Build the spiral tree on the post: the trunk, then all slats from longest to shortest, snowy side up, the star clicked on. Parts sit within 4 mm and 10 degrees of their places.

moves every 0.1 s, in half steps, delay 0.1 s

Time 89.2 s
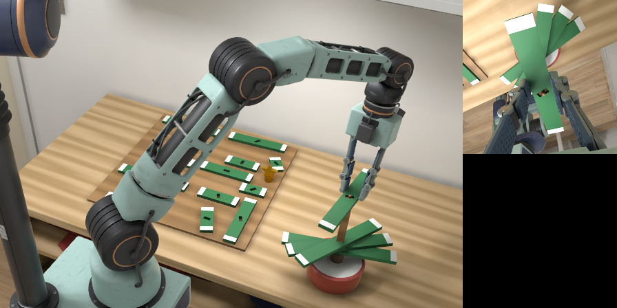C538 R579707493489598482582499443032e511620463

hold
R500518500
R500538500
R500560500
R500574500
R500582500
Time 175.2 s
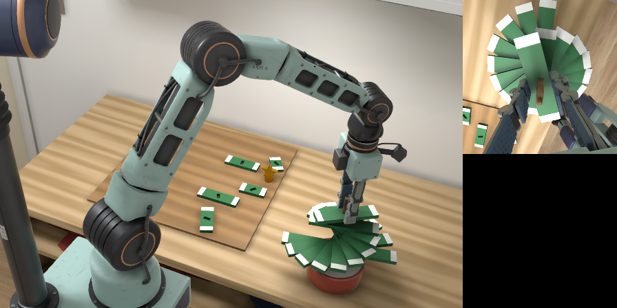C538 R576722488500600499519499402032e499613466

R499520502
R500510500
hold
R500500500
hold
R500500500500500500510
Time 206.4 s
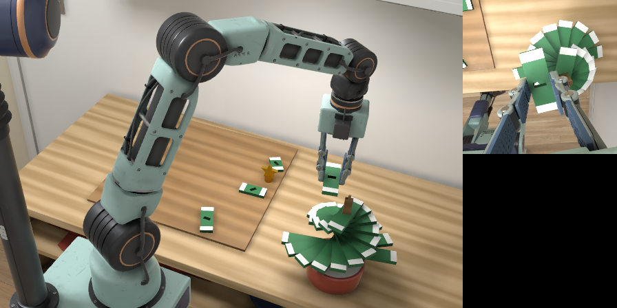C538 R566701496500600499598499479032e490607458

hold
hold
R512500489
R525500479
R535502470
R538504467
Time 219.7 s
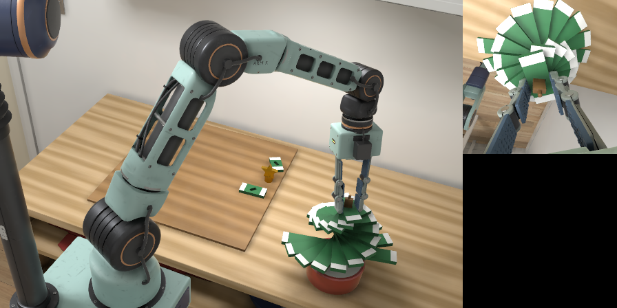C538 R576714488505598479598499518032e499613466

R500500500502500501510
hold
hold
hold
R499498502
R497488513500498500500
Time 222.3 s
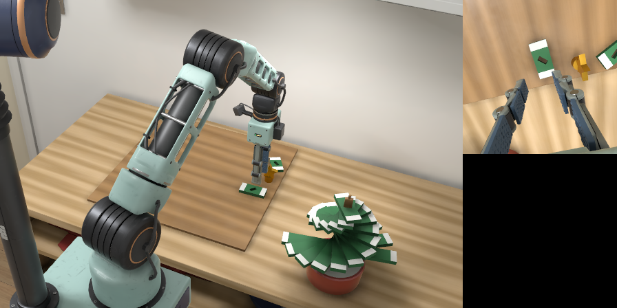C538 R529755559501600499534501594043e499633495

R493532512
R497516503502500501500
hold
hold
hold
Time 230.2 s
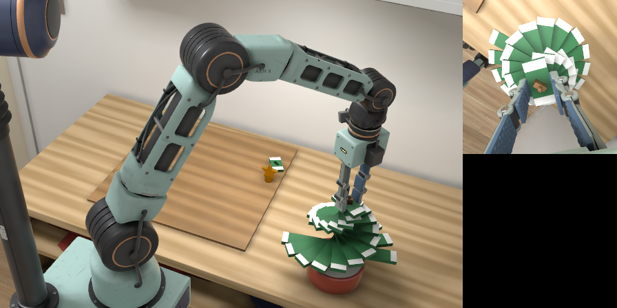C538 R576712488500600499584500554032e500610456

hold
hold
hold
R496494507
R489482520
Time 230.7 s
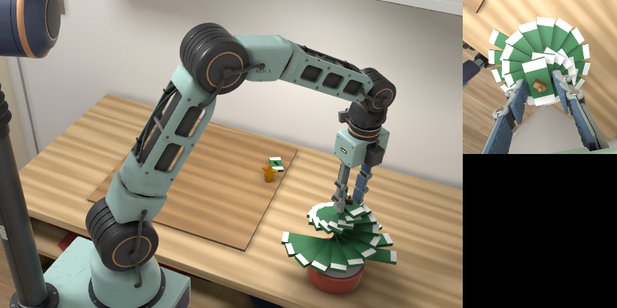C538 R576711489500600499584500554043e499610456

R479474545502504501500
R469478573503508503500
R466490591504510501500
R467506600504512501500
R467520603506514502500
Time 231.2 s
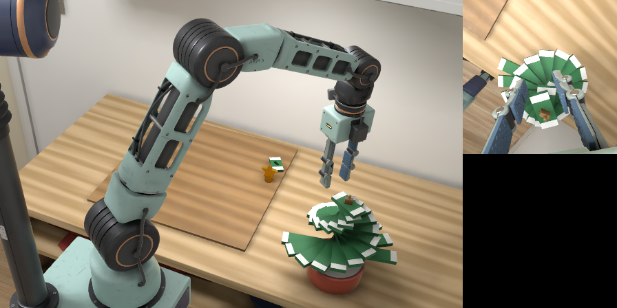C538 R567708511500600503589499546043e497611461

R470530599507514504500
R471534598507514504500
R474540595506514502500
R474544598507512501500
R475546596507512501500
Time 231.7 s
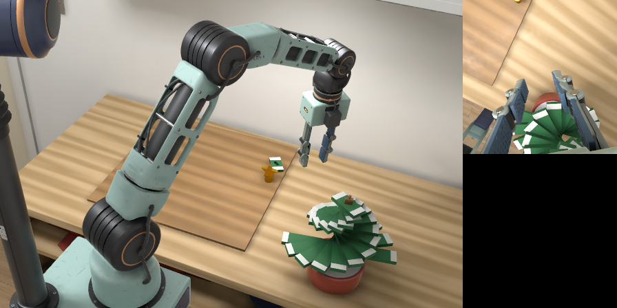C538 R560718536498600508593499535043e500618474

R476548592507514501500
R476552592507514501500
R476554592509514502500
R477556590509512502500
R480558587507512501500
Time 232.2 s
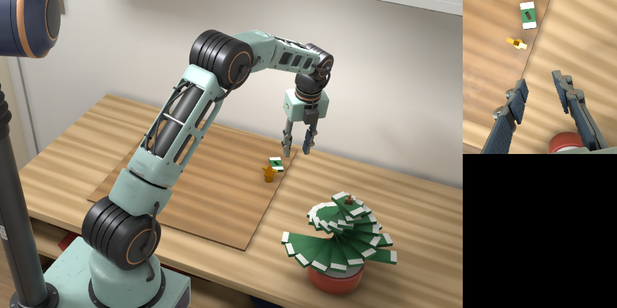C538 R553734564498599514598499522043e503630488

R478560586506514502500
R478562586507514501500
R481566583507512501500
R483566574507510501500
R487564562504506501500
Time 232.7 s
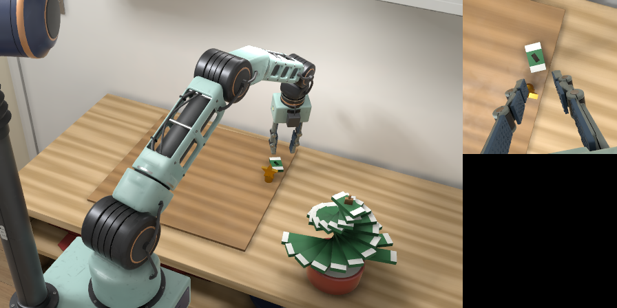C538 R547752586498598519599500511043e504648503

R491552545
R494540526
R498524512
hold
hold
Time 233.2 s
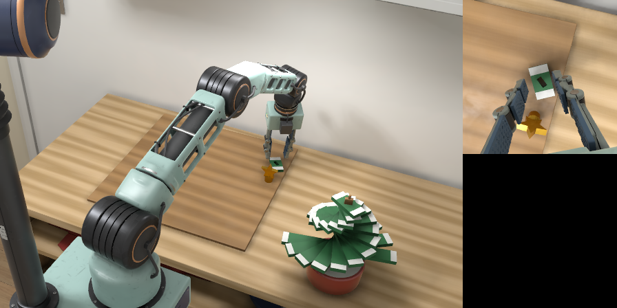C538 R546759591498598519599500511043e504658508

R501500498
hold
hold
R500510500
R500522500
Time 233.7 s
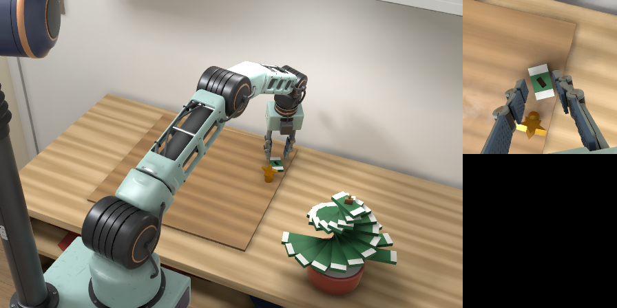C538 R546761591498598520599500511043e504658508

R500528500500502500500
R502528501
R500524500
R500518500
hold
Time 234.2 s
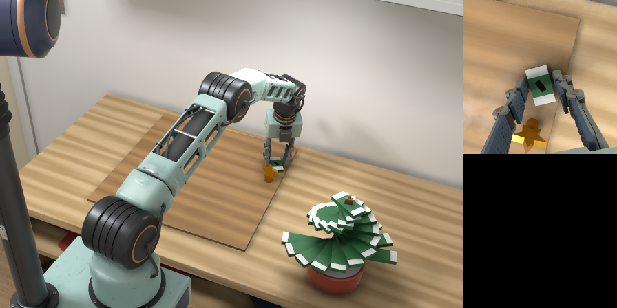C538 R546767591498598520600500510043e505662509

hold
R500500500500500500480
hold
hold
hold
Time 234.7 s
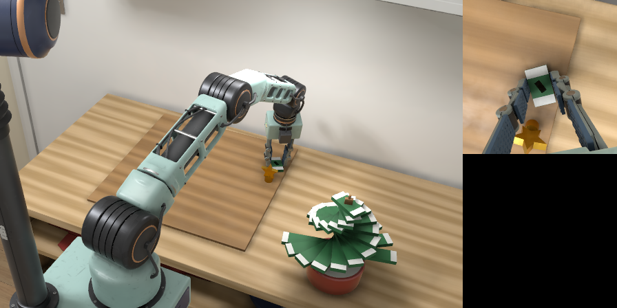C538 R546767591498598520599500510033e505662509

hold
hold
hold
hold
R501482496
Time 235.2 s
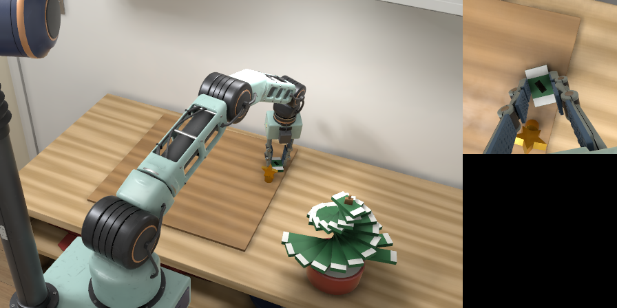C538 R546767591498598520599500510032e505662509

R503460490
R509436474
R514424455500498500500e494426466
R518420437500490500500
R520426428499484502500
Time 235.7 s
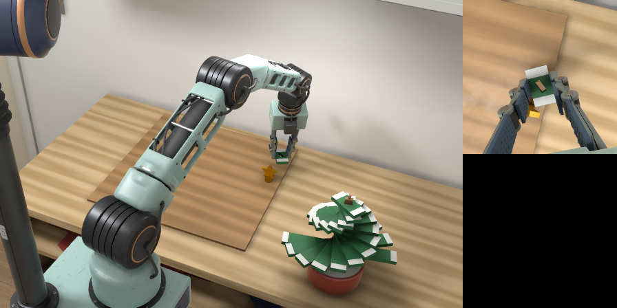C538 R549750581498598521599499513032e504645501

R524432424499478502500
R525434419499472502500
R525438417497470500500
R523440415497470500500
R523442415499472502500
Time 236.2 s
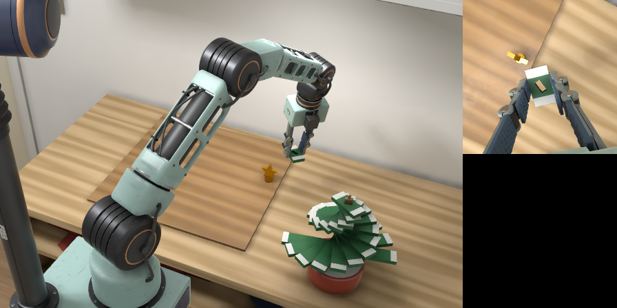C538 R556731557492598519592500540032e507629484

R527444414499472502500
R527446414499470502500
R526448412497470500500
R524448411497472500500
R527448411499472502500
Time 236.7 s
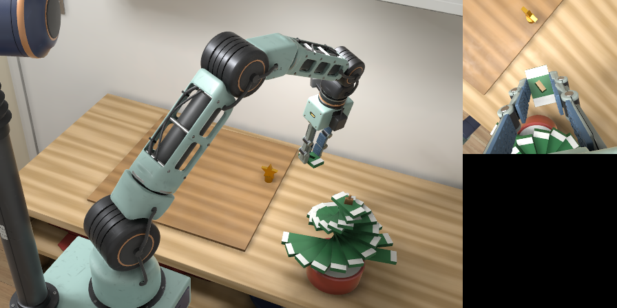C538 R563717535488598516579500561032e508620469

R527454411499472502500
R528456409500470500500
R528456406500470500500
R528458409499474502500
R525468419497482500500
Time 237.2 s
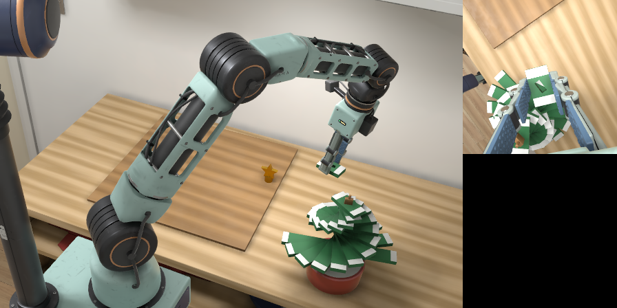C538 R571704507483598512559501581032e508615457

R522476430498490499500
R516484446
R511494462
R506498484
hold
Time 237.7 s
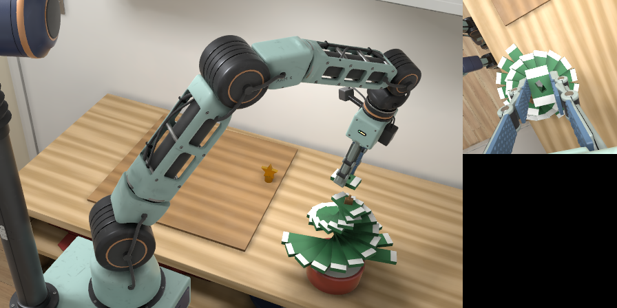C538 R574701497483598511557501582032e508614452

hold
R500502500
R501502496
R502500481
R505500468
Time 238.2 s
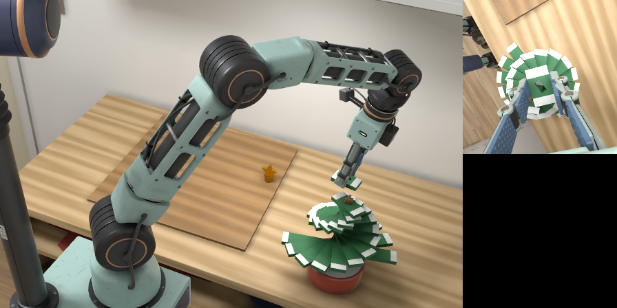C538 R574701494483598511557501582032e507613451

R508504462
R507508467
R504512480
R502514491
R500516497
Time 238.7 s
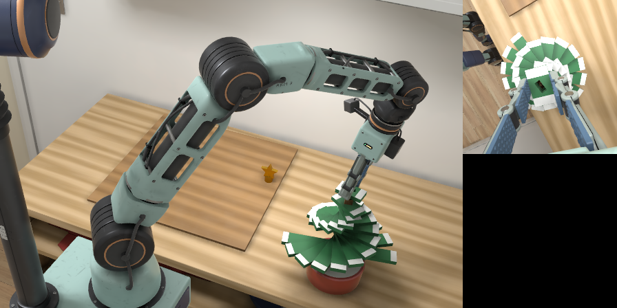C538 R576703488483598511557501582032e508613449

R500516500
R499514502
R499514502
R500508500
hold
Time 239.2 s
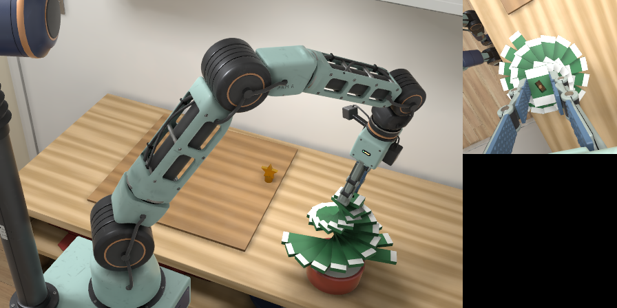C538 R575707488483598511557501582032e508614449

hold
R500500500
hold
R500504500
R500510500
R500512500
R500510500
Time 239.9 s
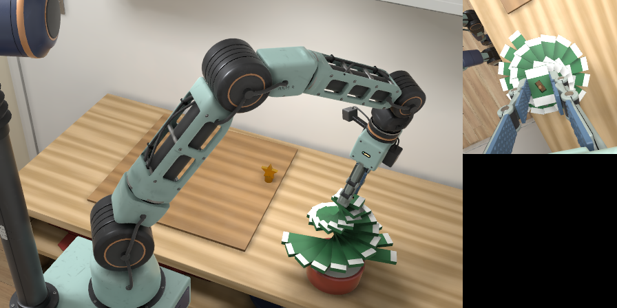C538 R575708488483598511557501582032e509614449

hold
hold
hold
R500500500500500500510
hold
hold
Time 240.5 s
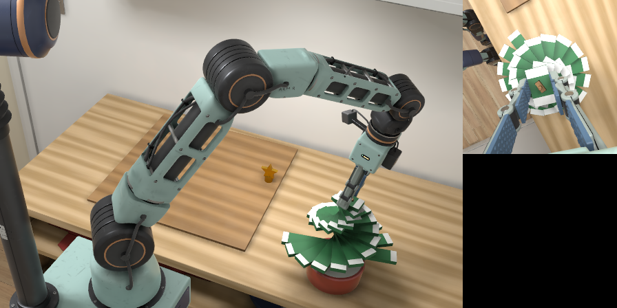C538 R575709488483598511557501582038e509614449

hold
R499492502
R496476507
R488470527500498497500
R479476550498494496500
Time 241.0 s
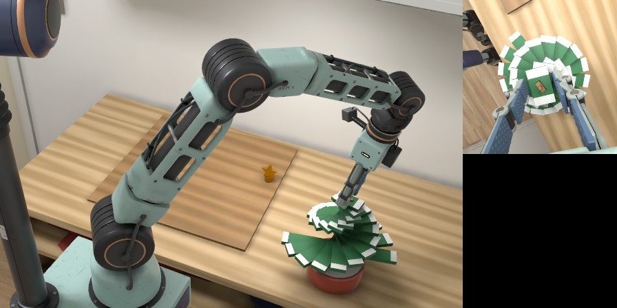C538 R574705491484598511556500583043e507613449

R470494571497492495489
R465510590495492493500
R461524595496490492500
R461532595496490492500
R459538593496490492500
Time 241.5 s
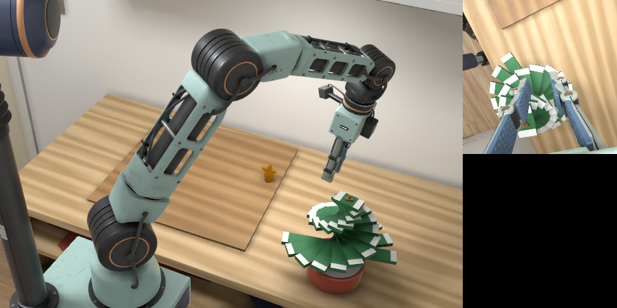C538 R565708514490599505549500587032e504614459

R462540593496490492500
R460544592496490492500
R463546589496492492500
R463550589496492492500
R464550587496490492500
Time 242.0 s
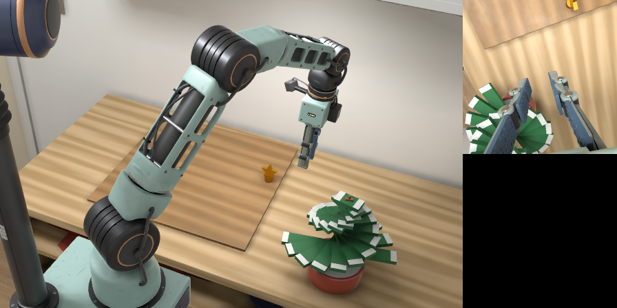C538 R555719537496600501542501591032e504620474

R464552584498492493500
R464556584
R465558583
R467560581
R469560573
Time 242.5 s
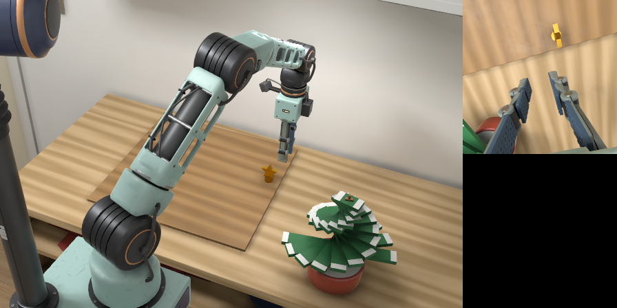C538 R545736563500600498538501592032e504634492

R473560561
R482552544
R490538525
R495524512
R499510504
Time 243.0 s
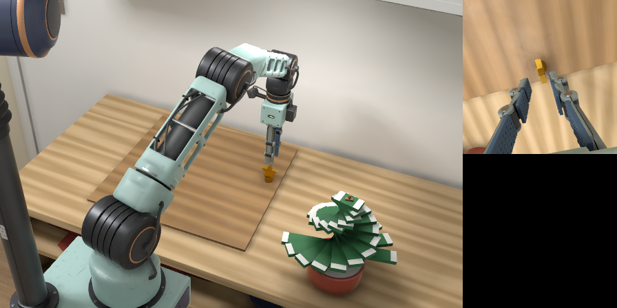C538 R540749573500600499538501593032e504645501

hold
hold
hold
R500518500
R500538500
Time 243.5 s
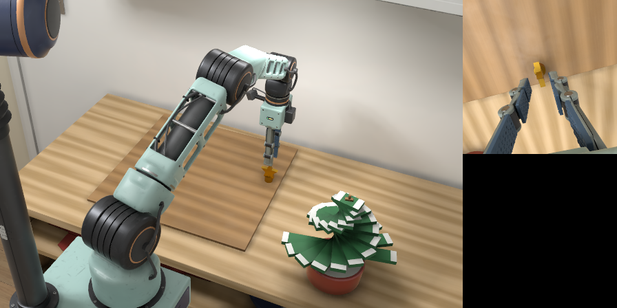C538 R540750573500600499538500593032e504645501

R500552500
R500552500
R500540500
R500528500
R500512500
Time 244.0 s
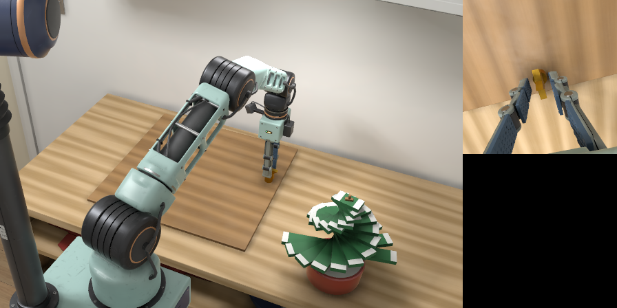C538 R540761573500600499538501593032e506651503

R498504499
hold
R500500500500498500468
hold
hold
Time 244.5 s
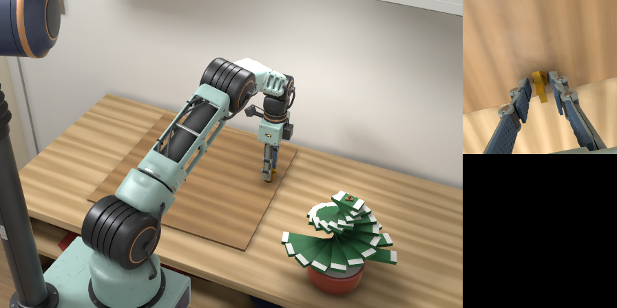C538 R540763573500600499537501593028e506651503

hold
hold
hold
hold
hold
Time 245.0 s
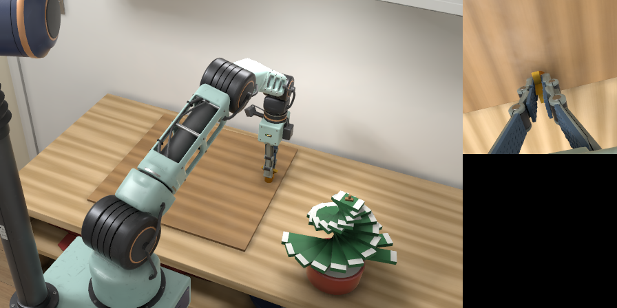C538 R540763573500600499537501593009e506651503

R501480498e490486497
R504458493
R509434476500498500500
R517420457500496500500
R526414441500496500500
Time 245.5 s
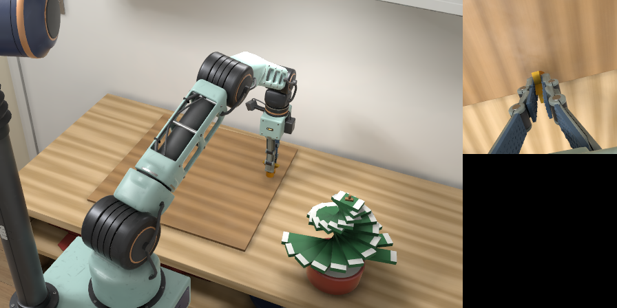C538 R541752570501600500536500593009e504641498

R529418433499496502500
R530426429499494502500
R533430426499494502500
R532432423497494500500
R535434420497494500500
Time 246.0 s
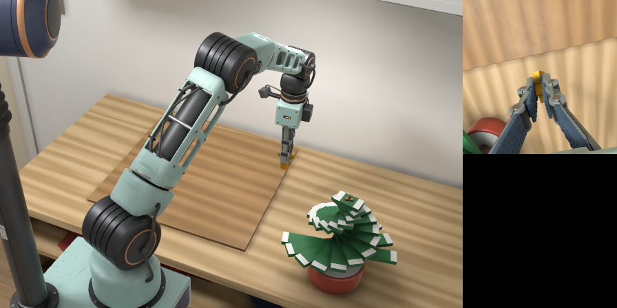C538 R551729548501600500531500595009e504625481

R535438420499494502500
R535438420499494502500
R535440417
R536442416498496499500
R537444414498494499500
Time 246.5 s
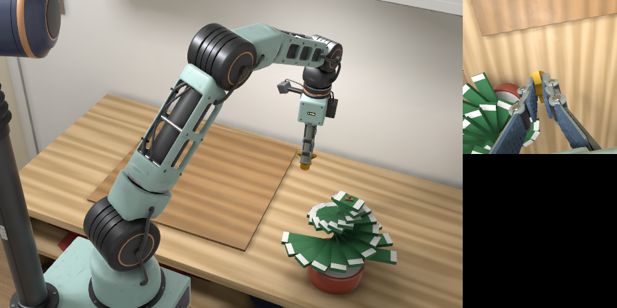C538 R559713528500600500527500596009e501614465

R536448416499494502500
R539450413499494502500
R539454413499494502500
R535462420
R530472432498498499500
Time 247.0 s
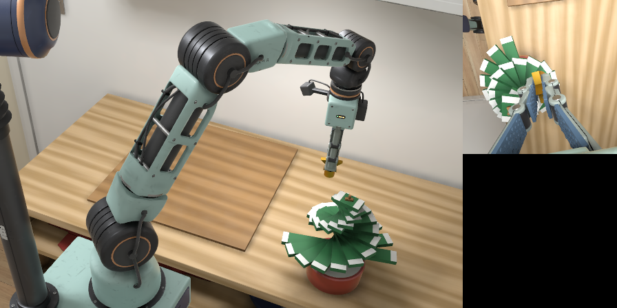C538 R569699504499600500521500598009e499610454

R522484451
R514492467
R508498484
hold
hold
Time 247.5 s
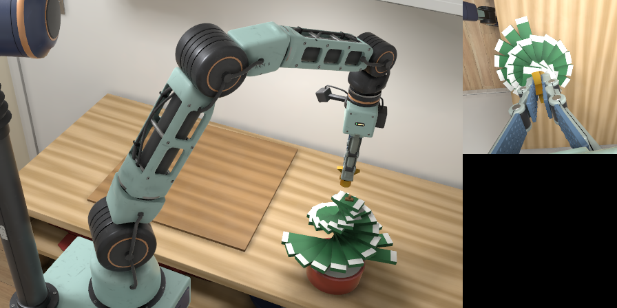C538 R574696494500600499521501598009e499609451

hold
R506502484
R510504469
R510508469
R507512479
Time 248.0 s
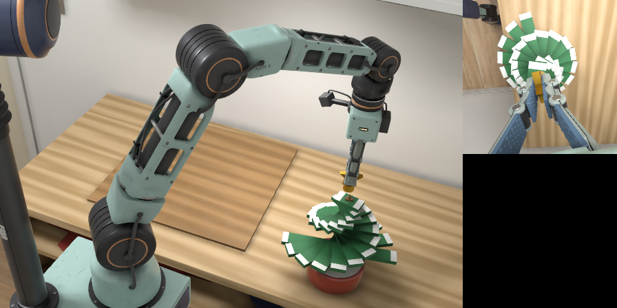C538 R575697489500600499521501598009e499608450

R504516493
R501516498
hold
R500502500
hold
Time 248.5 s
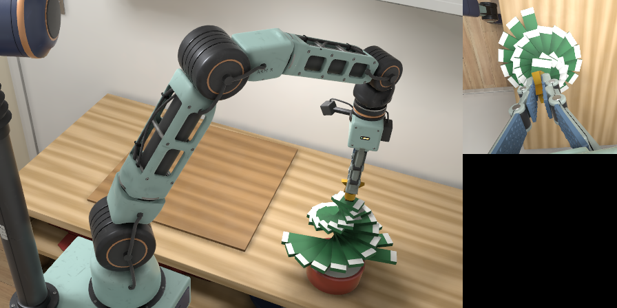C538 R576700488500600499521501598009e499609450

hold
R500504500
R500508500
R500510500
R500510500
R500512500
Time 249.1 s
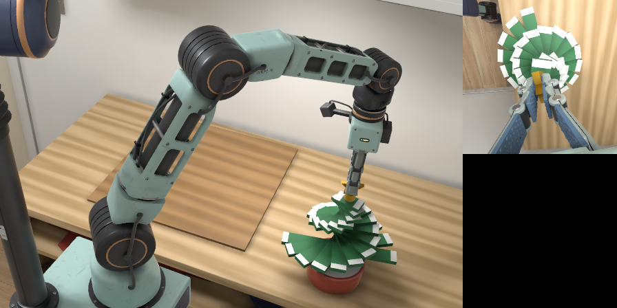C538 R576701488500600499521501598009e500609450

R500516500
R500520500
R500522500
R500524500
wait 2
R500516500
R500510500
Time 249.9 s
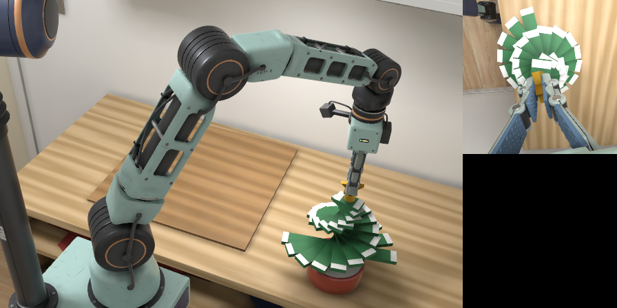C538 R576701488500600499521501598009e500609450

R500504500
R500498500
R500496500
hold
hold
R500500500
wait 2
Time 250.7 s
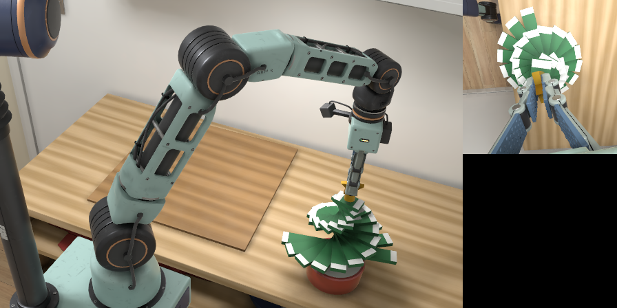C538 R576701488500600499521501598009e500609450

hold
R500500500500500500521
hold
hold
hold
hold
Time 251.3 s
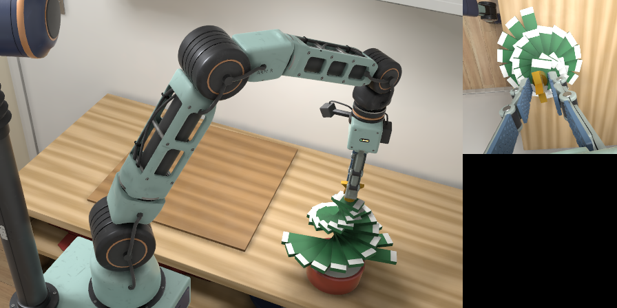C538 R576701488500600499521501598030e500609450

hold
R500492500
R498472499
R498454499
R498446496
R494450485
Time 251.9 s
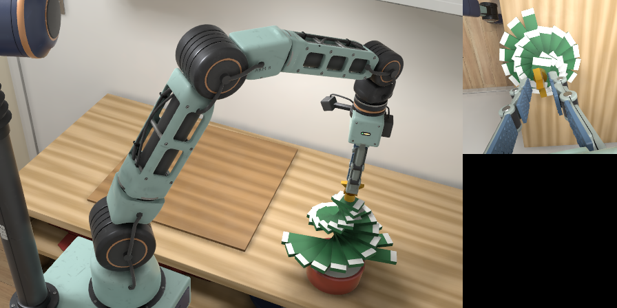C538 R576694488500600499521501598030e498608449

R485460462
R474472437
R464484415
R461492409
R464498415
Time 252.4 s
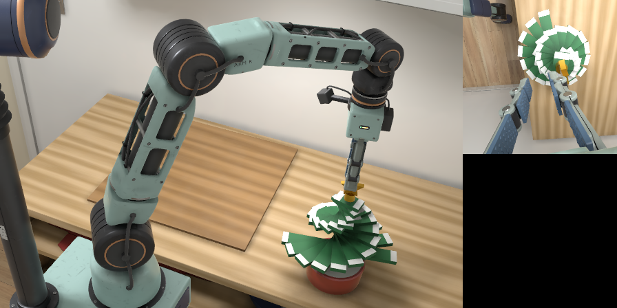C538 R568686470500600500521500598030e485602442

R471500432
R480500452
R489500470
R496500486
hold
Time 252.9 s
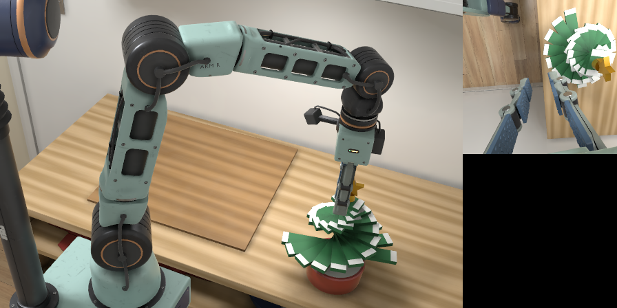C538 R563685458500600500521500598030e478600438

hold
hold
hold
hold
hold
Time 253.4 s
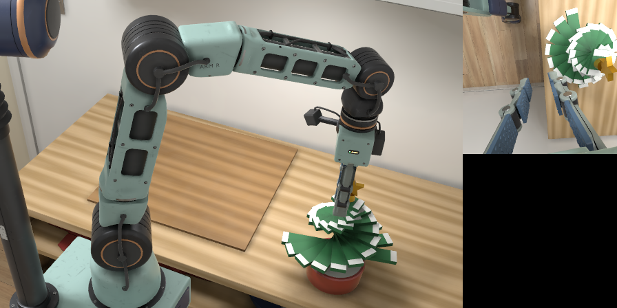C538 R563685458500600499521501598030e478600439

hold
hold
hold
hold
hold
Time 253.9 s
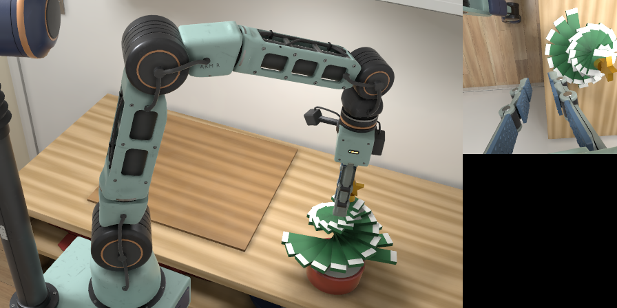C538 R563685458500600499521501598030e478600439

done
